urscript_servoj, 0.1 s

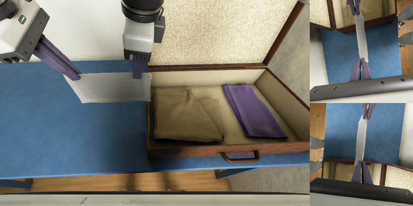R joints 111 12 -82 96 -82 88 -4, 433 52 259, 25 17 -95, 97 -1 25, 4. L joints 119 62 -91 117 -74 91 -31, 428 236 258, 25 -14 -96, -97 -6 -25, 4. Torso joints 315. Base. Head 0 52. Camera 146 0 478, 62 0 -78, 0 -100 0
servoj([1.9333, 0.2076, -1.4390, 1.6769, -1.4323, 1.5440, -0.0728]) # right
rq_move(246) # right
servoj([2.0776, 1.0782, -1.5938, 2.0350, -1.3002, 1.5804, -0.5341]) # left
rq_move(246) # left
set_torso([0.315])
set_base([0.000, 0.000, 0.0000])
set_head([0.0007, 0.8998])

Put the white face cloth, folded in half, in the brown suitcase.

servoj([1.9296, 0.3009, -1.4326, 1.7198, -1.4348, 1.5554, -0.1192]) # right
rq_move(250) # right
servoj([2.0809, 0.9729, -1.5967, 2.0050, -1.3115, 1.5504, -0.4589]) # left
rq_move(251) # left
set_base([0.000, 0.000, -0.0002])
